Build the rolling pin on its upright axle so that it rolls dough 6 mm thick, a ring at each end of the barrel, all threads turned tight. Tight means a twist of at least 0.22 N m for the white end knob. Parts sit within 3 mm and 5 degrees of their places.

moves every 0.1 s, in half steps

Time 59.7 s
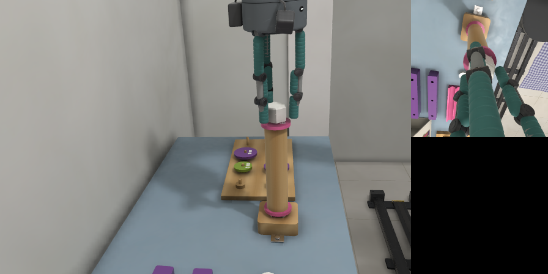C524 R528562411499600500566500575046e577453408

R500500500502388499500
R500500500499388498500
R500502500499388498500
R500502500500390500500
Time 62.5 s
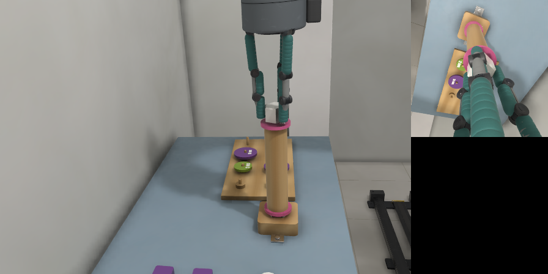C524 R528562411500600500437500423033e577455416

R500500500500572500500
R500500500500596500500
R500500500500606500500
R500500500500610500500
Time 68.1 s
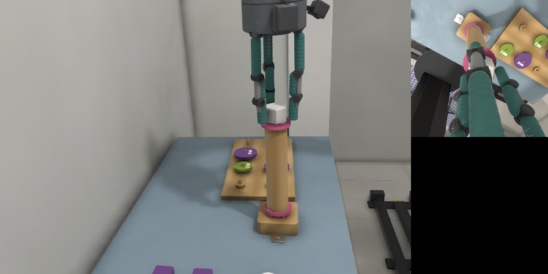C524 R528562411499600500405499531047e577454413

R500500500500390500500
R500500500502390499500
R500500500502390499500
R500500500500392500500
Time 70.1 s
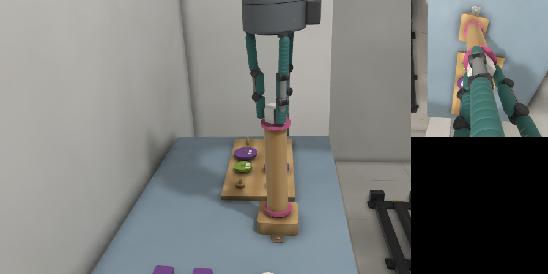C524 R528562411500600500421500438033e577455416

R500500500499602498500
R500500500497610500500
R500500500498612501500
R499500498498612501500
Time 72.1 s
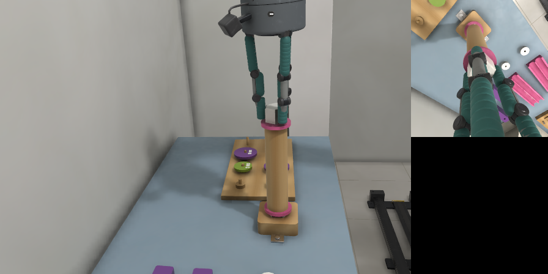C524 R529562411501600499595499468033e576454406

R499500498501612502500
R500500500501608502500
R498500501501600502500
R498500501501570502500
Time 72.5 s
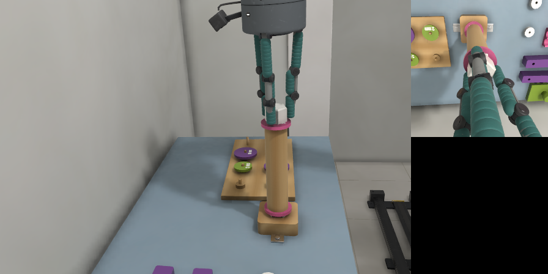C524 R529562411500600500547499412033e576454404

R498500501501532502500
hold
hold
R500500500501500502513
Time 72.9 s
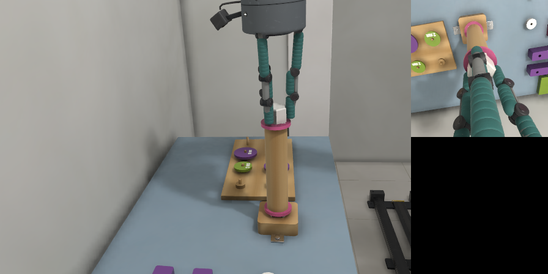C524 R529562411500600499540499408034e576454403

hold
hold
hold
R500500500500494500500
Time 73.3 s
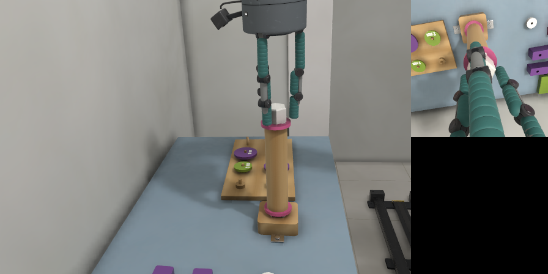C524 R529562411500600500540500408047e576454403

R500500500500464500500
R500500500500428500500
R500502500502404499500
R500502500502392499500
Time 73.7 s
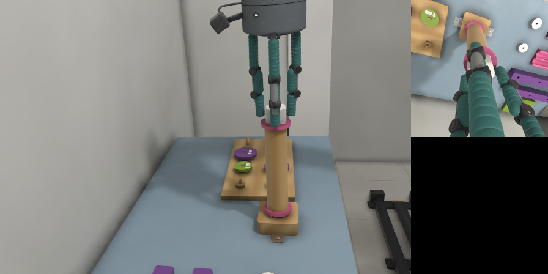C524 R528563411500600500582500443047e576454404

R500500500500390500500
R500500500500388500500
R500500500500388500500
R500500500500388500500
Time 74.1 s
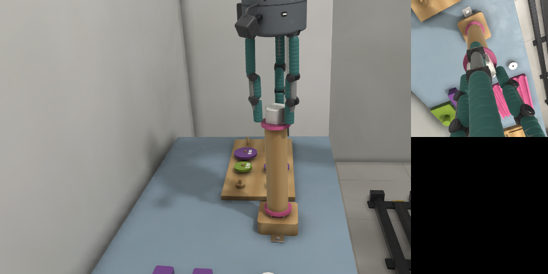C524 R529563411500600501598500522047e576454406

R500500500500390500500
R500500500500388500500
R500500500499388498500
R500500500499388498500
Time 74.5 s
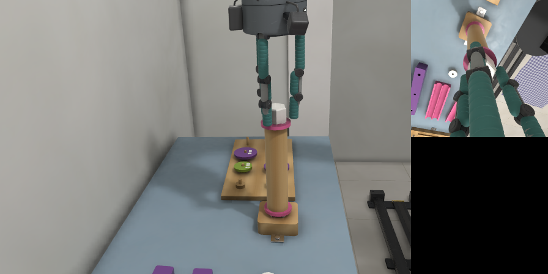C524 R529563411500600500550500587047e576453409

R500500500500388500500
R500500500500386500500
R500500500500388500500
R498500501500390500500
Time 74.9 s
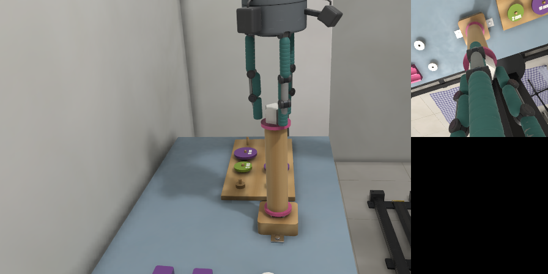C524 R529563411500600500469500595047e576454411

R498500501500390500500
R500500500502388499500
R500500500502388499500
R500500500500388500500
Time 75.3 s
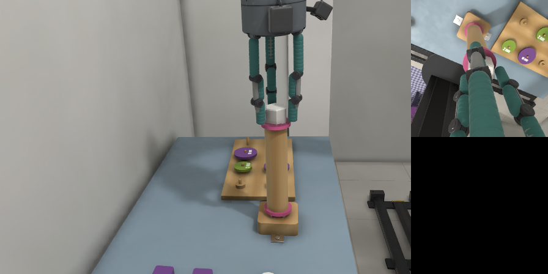C524 R528563411500600501409500541047e576454413

R500500500500390500500
R500500500500388500500
R502500499500388500500
R500500500500390500500
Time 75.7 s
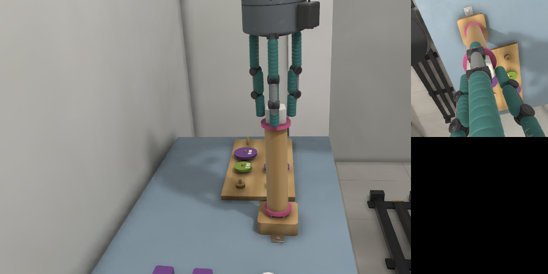C524 R529563411500600500408500460047e577455415

R500500500500396500500
R500500500500414500500
R500500500500448500500
hold
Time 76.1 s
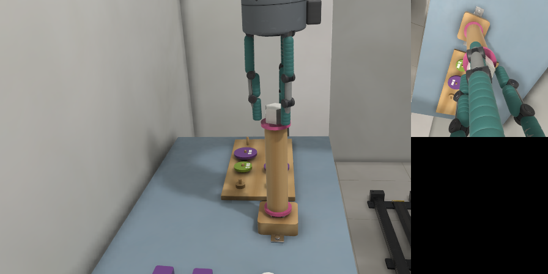C524 R528562411500600500441500420047e577455416

R500500500
R500500500500502500479
hold
hold
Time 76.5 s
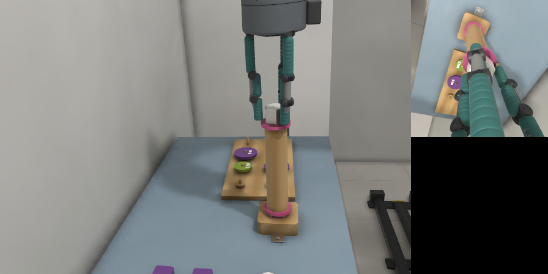C524 R528562411500600500440500420039e577455416

hold
hold
hold
hold
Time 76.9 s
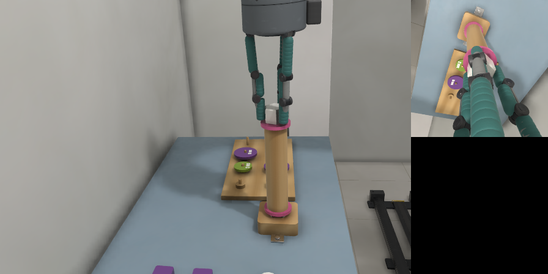C524 R528562411500600500440500420034e577455416

hold
R500500500500506500500
R500500500500536500500
R500500500500570500500
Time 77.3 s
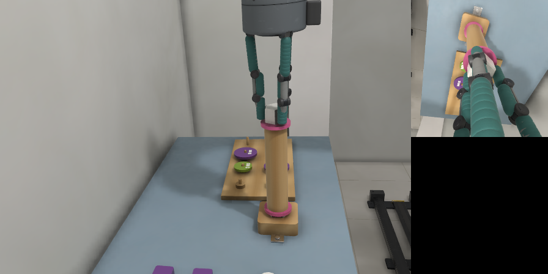C524 R529563411500600500427500432033e577455416

R500500500500594500500
R500500500500608500500
R500500500499612498500
R500500500499612498500
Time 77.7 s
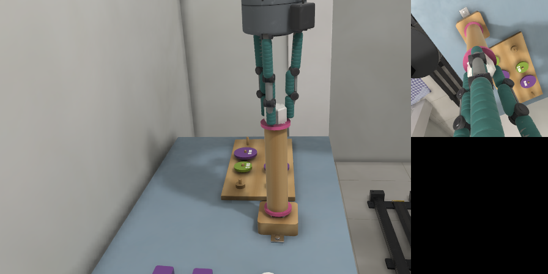C524 R528563411500600500400500504033e577455415

R499500498498612501500
R499500498498614501500
R499500498498612501500
R499500498498610501500
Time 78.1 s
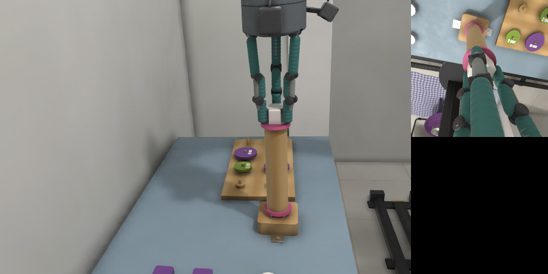C524 R529563411500600501436499577033e576454412

R500500500498612501500
R500500500497612502500
R500500500497612502500
R499500498498612501500
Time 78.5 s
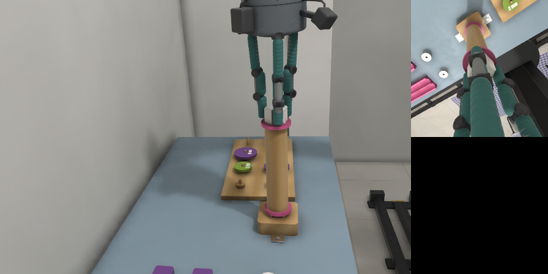C524 R529563411501600500514500599033e576454411

R499500498498612501500
R499500498500610503490
R499500498500612503500
R497500500500614503500
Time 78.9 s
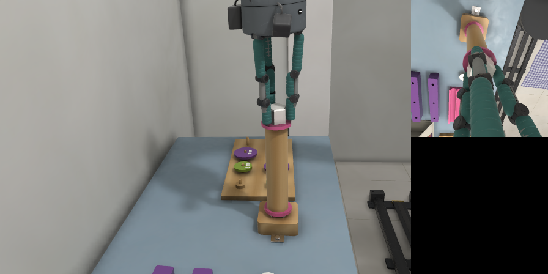C524 R529563411501600500582499557033e576454408

R497500500500612503500
R498500501500612503500
R498500501500610503500
R498500501500612503500
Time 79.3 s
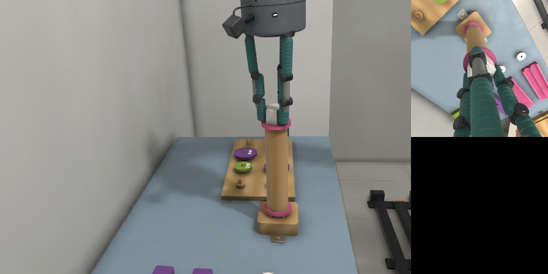C524 R529563411501600500598499478033e575454406

R497500500501612502500
R497500500501610502500
R500500500501602502500
R500500500501588502500
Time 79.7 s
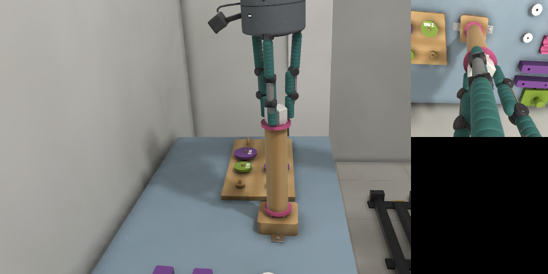C524 R529563411501600499553499415033e576454404

R498500501501554502500
R498500501501518502500
hold
hold
R498500501501500502513
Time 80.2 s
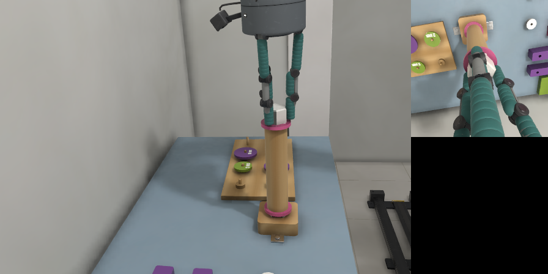C524 R529563411501600499540499408033e576455404

hold
hold
hold
R502500499
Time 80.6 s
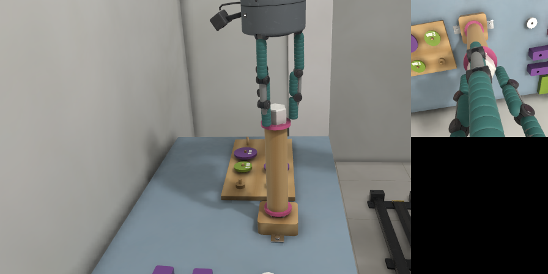C524 R528563411500600500539500408046e576454403

hold
R500500500500480500500
R500500500500444500500
R500500500500414500500
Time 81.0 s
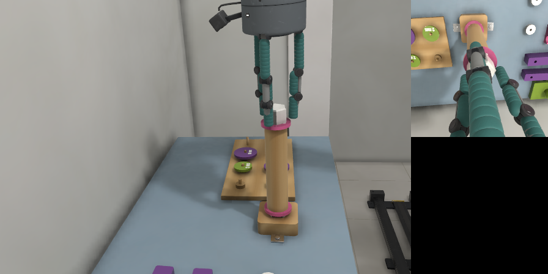C524 R528563411500600500556500417046e576454404

R500500500500398500500
R500500500500392500500
R500500500500388500500
R500500500500388500500
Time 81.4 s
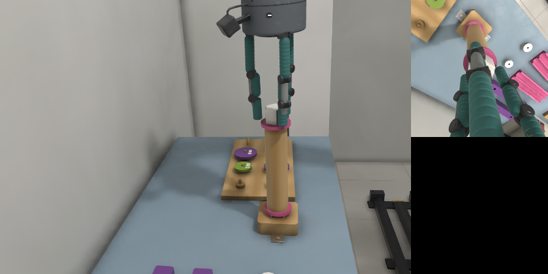C524 R528563411500600500598500481046e576454406

R500500500500388500500
R500500500500388500500
R500500500500390500500
R500500500500390500500
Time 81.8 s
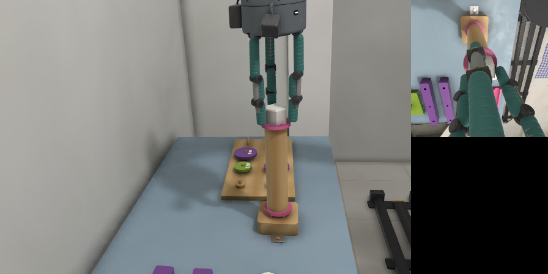C524 R528563411500600500580500560046e576454408

R500500500500390500500
R500500500500388500500
R500500500500388500500
R500500500500388500500
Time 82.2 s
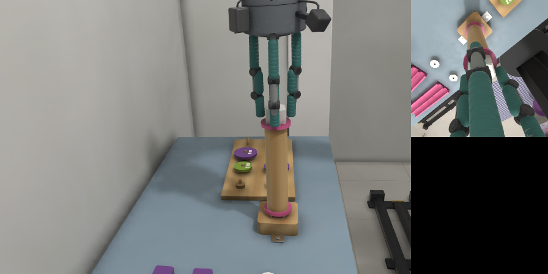C524 R528563411500600500510500599046e576454410

R500500500500388500500
R500500500502388499500
R500500500502390499500
R500502500500390500500
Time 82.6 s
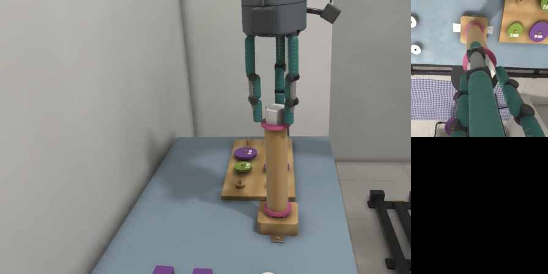C524 R528563411500600501433499575046e576454412

R500502500500388500500
R500500500500388500500
R500500500500388500500
R500500500502388499500
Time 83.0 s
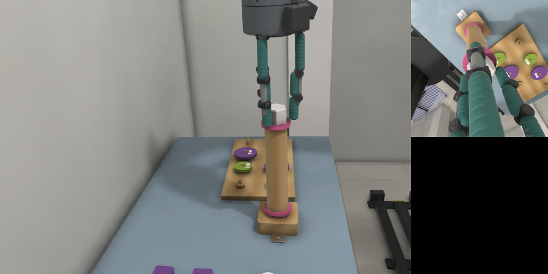C524 R528563411500600500400500501046e577455414

R500500500502388499500
R500500500500392500500
R500500500500400500500
R500500500500428500500
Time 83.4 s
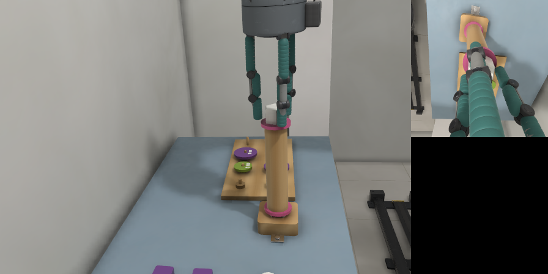C524 R529563411500600500429500429046e577455416

R499500498500466500500
R500500500
hold
R501500502500502500479
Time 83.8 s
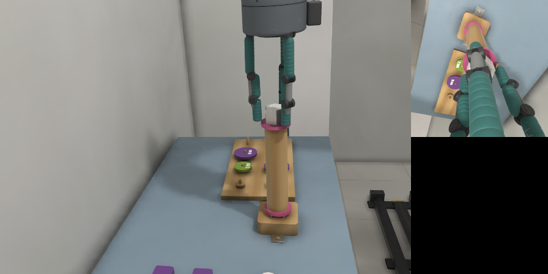C524 R528563411500600500441500419046e577456416

hold
hold
hold
hold
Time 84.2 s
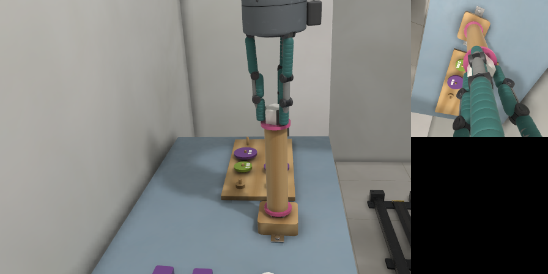C524 R529563411500600500440500420034e577456416

hold
hold
hold
R500500500500520500500
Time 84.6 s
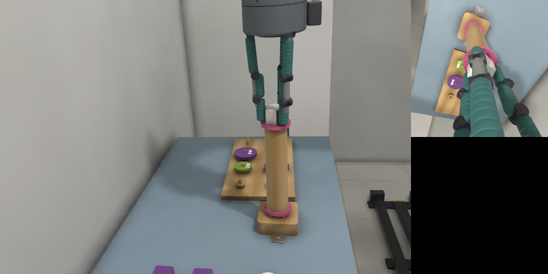C524 R529563411500600500440500420033e577456416

R500500500500554500500
R499500498500584500500
R499500498500600500500
R499500498498606501500
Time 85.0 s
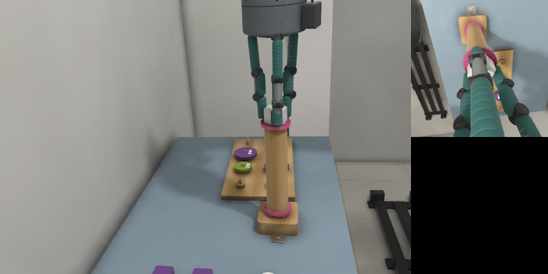C524 R529563411500600501407500463033e577455415

R500500500498608501500
R500500500498608501500
R499500498498608501500
R499500498498610501500
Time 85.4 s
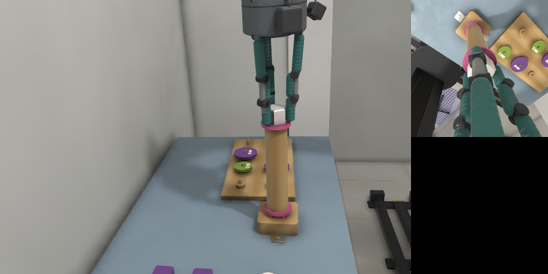C524 R529563411500600501409500541033e576455413

R499500498498610501500
R500500500497610502500
R500500500497610502500
R497500500498610501500
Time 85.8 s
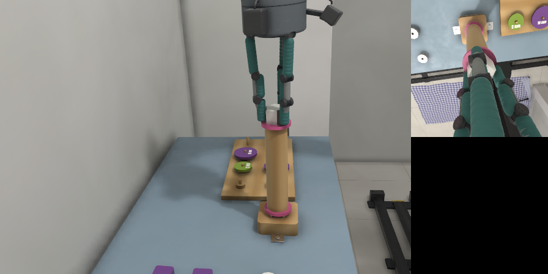C524 R529563411501600500468500595033e576454412

R497500500498608501500
R499500498500608503500
R500500500500608503500
R497500500500610503500
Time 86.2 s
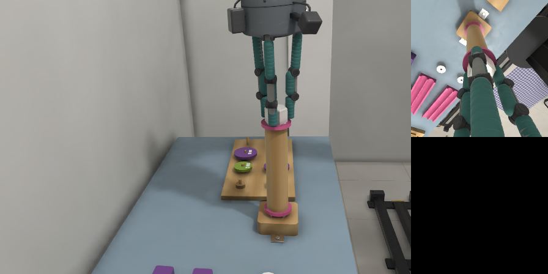C524 R529563411501600500547499588033e576454410

R497500500500608503500
R497500500500608503500
R498500501500610503500
R498500501500610503500
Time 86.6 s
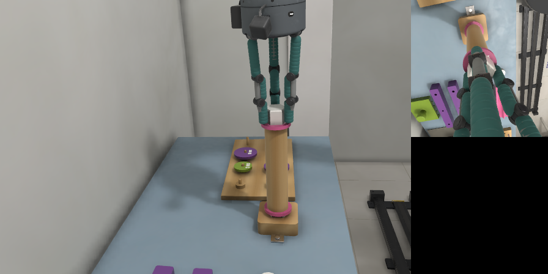C524 R529563411501600500596499527033e575454408

R500500500501610502500
R499500498501608502500
R498500501501610502500
R498500501501604502500
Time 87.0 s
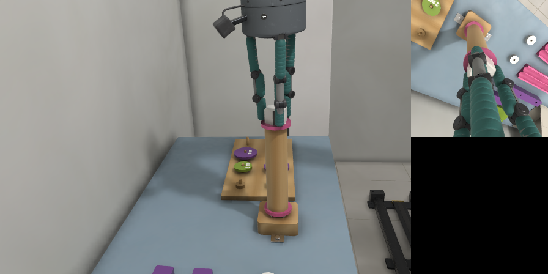C524 R529563411501600500586499449033e575454405

R498500501501596502500
R500500500501570502500
R500500500501534502500
hold
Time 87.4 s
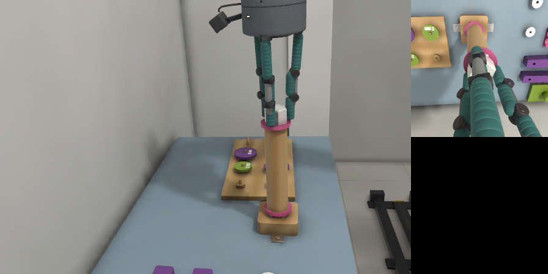C524 R529563411500600500552500414034e576454404

hold
R500500500500504500517
hold
hold
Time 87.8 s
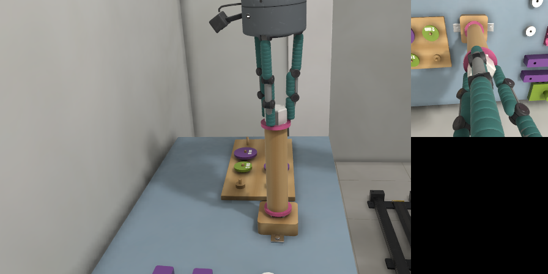C524 R529563411500600500551500414037e576454404

hold
hold
hold
R500498500500500500512
